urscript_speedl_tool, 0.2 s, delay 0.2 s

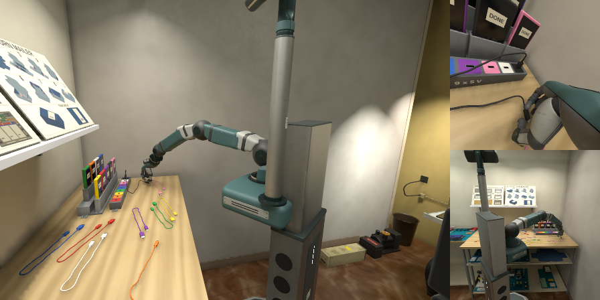R -470 478 1286, -3 100 -9, -74 4 67, 12, tips 18 28 107, 18 66 108, 6 44 74. Base. Camera 501, 1 20 98, 100 -3 0

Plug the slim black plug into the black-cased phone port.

speedl(in_tool([-0.015, 0.032, -0.004, -0.01, 0.47, 0.64]), a=5)
rq_move(223)
set_thumb([0.000, 0.000, 0.000])
set_index([0.000, 0.000, 0.000])
set_middle([0.000, 0.000, 0.000])
set_base([0.000, 0.000, 0.00])
